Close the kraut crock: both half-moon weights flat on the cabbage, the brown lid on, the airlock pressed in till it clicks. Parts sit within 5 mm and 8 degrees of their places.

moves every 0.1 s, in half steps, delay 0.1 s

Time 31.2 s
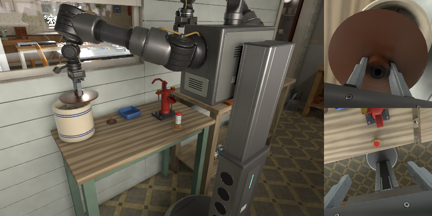C525 R533533513500600500579500561110e586454550 L396596491501600500439501579040e426508439

L454506497
L478500499
L496496500
L503494501501500502500
hold
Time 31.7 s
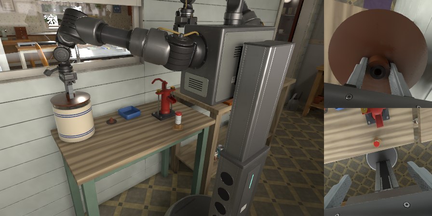C525 R533534513500600500579500561110e586454550 L388598491500600500439500579040e426512445

hold
L504500500
L507510500
L507516500
L504516500
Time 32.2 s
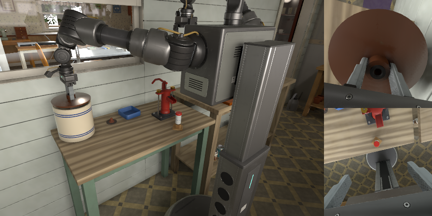C525 R533534513500600500579500561110e586454550 L388601491500600500439500579040e426512444

L502512499
L502508499
L502502499
hold
hold
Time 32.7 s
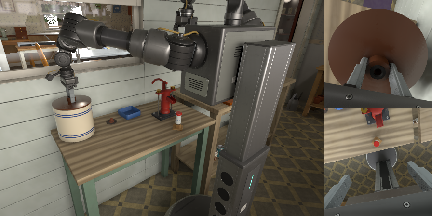C525 R533533513500600500579500561110e586454550 L388604491500600500439500579040e426515445

hold
L500494500500500500500
hold
hold
hold
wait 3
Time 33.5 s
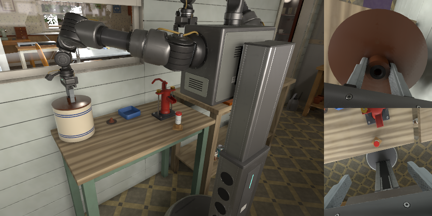C525 R533534513500600500579500561110e586454550 L388604491500600500439500579040e426515445

hold
hold
L502498499500500500517
hold
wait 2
R502498503 L500496500
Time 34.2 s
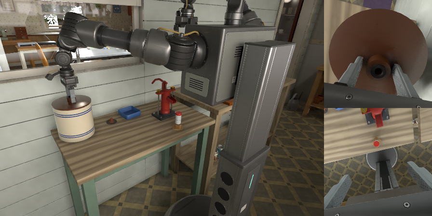C525 R534533513500600500579500561110e586454550 L388603491500600500439500579057e426515445

R513490511 L500474500
R529480520 L510454501
R548466534 L542456507
R564454543 L576472510
R568450548 L604498514
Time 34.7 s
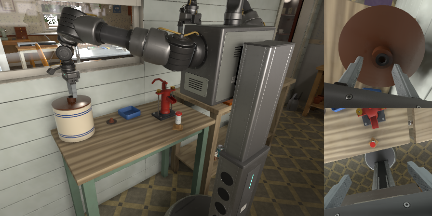C525 R540528518500600500579500561110e593453553 L393596492500600500439500579057e426510443

R563454546 L620518517500498500500
R549464538e576482491 L627528517e497506490
R533474527e560480480 L627530517e500506507
R517486513e532486483 L630528518e502508522
L630528517e505512535
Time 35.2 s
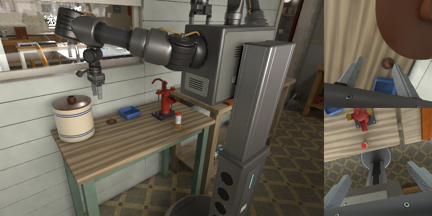C525 R553519528500600500579500561110e614449554 L424601496499600500438499579057e425510438

L628528519
L628528519
L627528517
L627526517
L629526516e538514594
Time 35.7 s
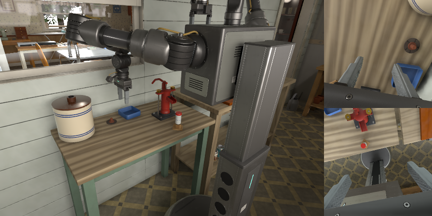C525 R553519528500600500579500561110e615448553 L458608501499600500438499579057e427514451

L627526517
L625526518
L627526517499500498500
L627528517
L627528517
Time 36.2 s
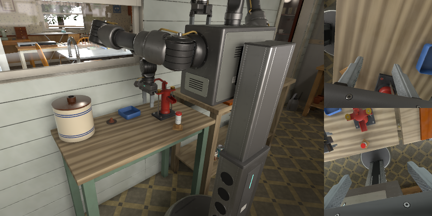C525 R553519528500600500579500561110e615448553 L491615505500600500438500579057e440520477

L627526517500500500500e599524599
L622524517e615502594
L612522514e610496578
L599520513
L576518510
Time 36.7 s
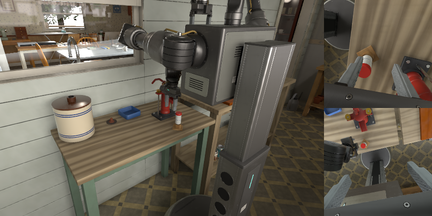C525 R554519528500600500579500561110e615448553 L522622510499600500438500579057e466524503

L554512507
L528504504
hold
hold
L499504498
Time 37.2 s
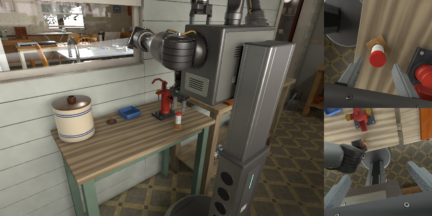C525 R553519528500600500579500561110e615448553 L532624511500600500438500579057e478527509

L499520498
L499540498
L497552499
L497554499
L497544499
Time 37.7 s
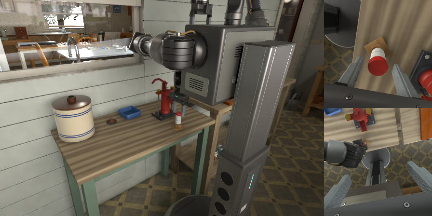C525 R553519528500600500579500561110e615448553 L532632511500600500438500579057e478534509

L500532500
L500516500
hold
hold
L500500500500500500460
L500500500500500500460
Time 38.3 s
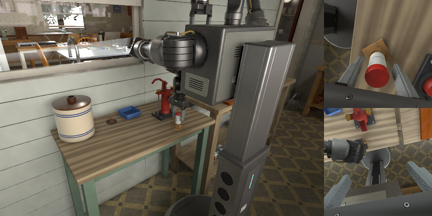C525 R553519528500600500579500561110e615448553 L532638511500600500438500579057e478540508

L502500499500500500460
L502500499500500500461
L500496500
L500474500
L497446499e492450502
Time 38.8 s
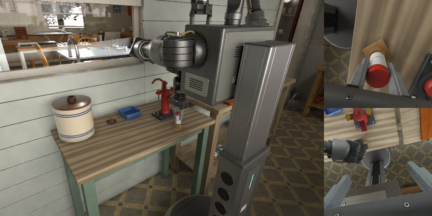C525 R553519528500600500579500561110e615448553 L532638511500600500438500579035e478540508

L482418497e479424496
L461408493e456414482
L427424491e427430460
L398446487e400448439
L380458483e392454422
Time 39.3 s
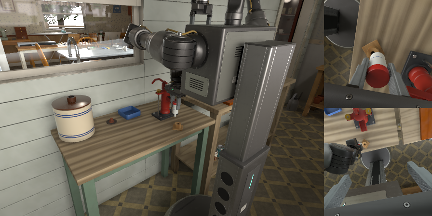C525 R554519528500600500579500561110e615448553 L524619510499600500438499579035e470523505

L379460482e399456414
L382460482500500500500e405460405
L385460483e414462400
L385460483e427466399
L383462484e434468395
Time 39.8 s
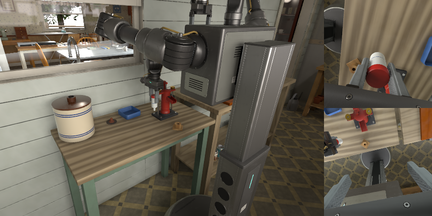C525 R553519528500600500579500561110e615448553 L493608505500600500438500579035e444512481

L380462483e443472394
L381460485500500500500e456474400
L381460485e465478407
L381460485e474478415
L383460484e483482429
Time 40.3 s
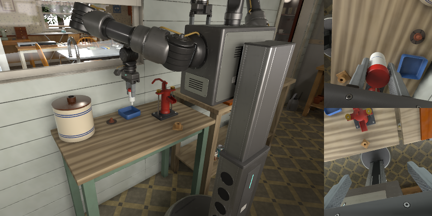C525 R553519528500600500579500561110e615448553 L461598501501600500438500579035e430505454

L381460485e488484437
L383462484e492484449
L381464485e496484458
L380466483
L379468485
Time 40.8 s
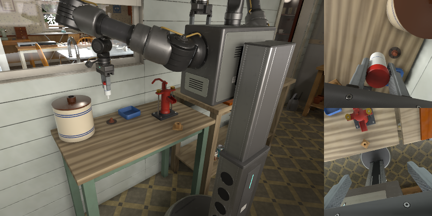C525 R553519528500600500579500561110e615448553 L431588497501600500438500579035e427501438

L379472485
L381478485
L391486486
L407492489
L428494492
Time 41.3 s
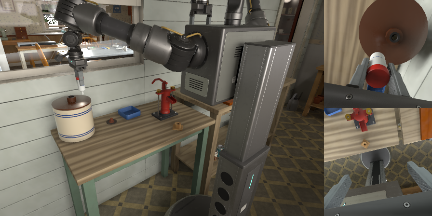C525 R553519528500600500579500561110e615448553 L400581492501600500438501579035e428500439

L448498494
L473500498
hold
hold
hold
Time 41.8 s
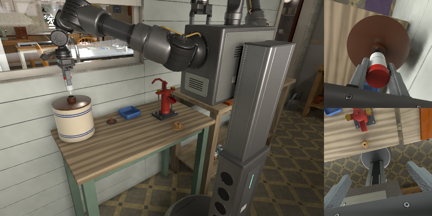C525 R553519528500600500579500561110e615448553 L388581490501600500438500579035e429501445

hold
L499506503501502502500
L499512503
L498518501
L499520498
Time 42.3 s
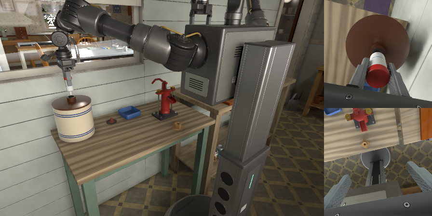C525 R553519528500600500579500561110e615448553 L388582491500600500439500579035e428502445

L499522498
L500522500e498506501
L500520500
L502518499
L502516499
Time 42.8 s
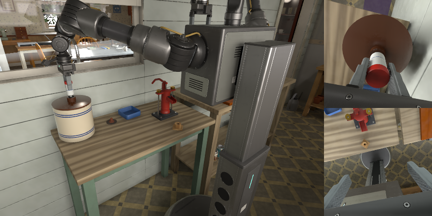C525 R553519528500600500579500561110e615448553 L388588491500600500439500579035e428504445

L500516500
L500520500
L500524500
L500528500
L497532499
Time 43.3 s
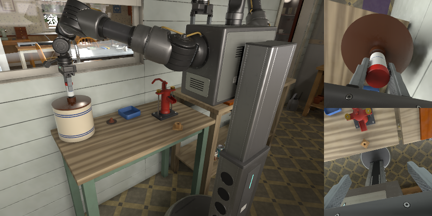C525 R554518528500600500579500561110e615448553 L388589491498600501439498579035e427505444

hold
hold
hold
L500520500
L500510500
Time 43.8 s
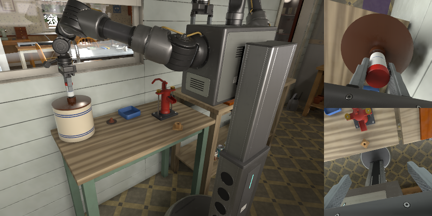C525 R554519528500600500579500561110e615449553 L388589491499600501439499579035e427506445

L500502500
L500496500
L500494500
hold
hold
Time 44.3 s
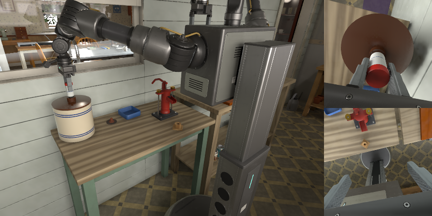C525 R553519528500600500579500561110e615449553 L388589491499600501439499579035e427505444

L502498499500500500500
hold
hold
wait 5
L502498499500500500530
hold
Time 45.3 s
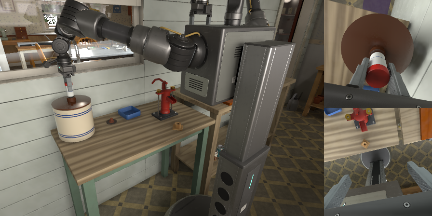C525 R553519528500600500579500561110e615448553 L388589491499600501439499579035e427505444

hold
L500500500
hold
L500484500499500498500
L502458499
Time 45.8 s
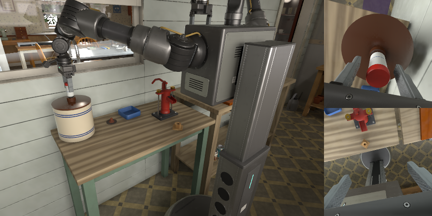C525 R553519528500600500579500561110e615448553 L388589491499600501439499579065e427505444

L508426498499500498500
L515404493
L538412482e514436466
L570440465e507442426
L591472450e500462400
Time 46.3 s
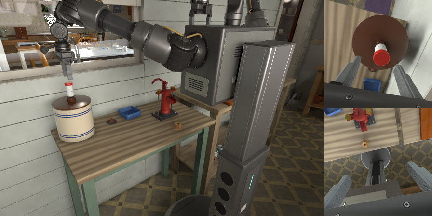C525 R553519528500600500579500561110e615448553 L391571489500600500439500579065e430494441

L598494446e501476401
L593506449e500490416
L582512458e498502436
L565512468
L549510477
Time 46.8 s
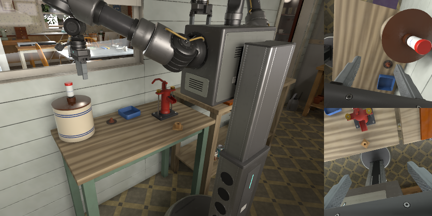C525 R553518528500600500579500561110e615448553 L414568476499600500439499579065e431488418

L531506486
L512502493
hold
L500502500499500498500
hold
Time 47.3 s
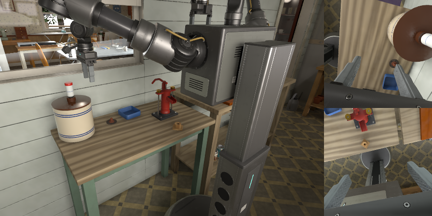C525 R553519528500600500579500561110e615448553 L421569473500600500439500579065e430490413

L501500502
hold
hold
hold
hold
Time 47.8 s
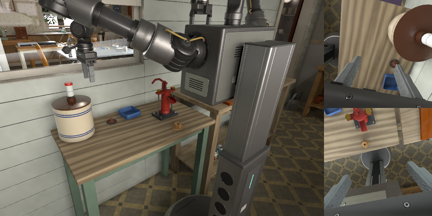C525 R553519528500600500579500561110e615448553 L421569473500600500439501579065e430490414

hold
hold
hold
hold
hold
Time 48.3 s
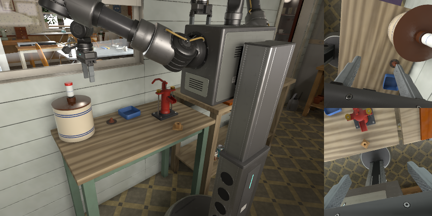C525 R553519528500600500579500561110e615448553 L421569473500600500439501579065e430490414

done
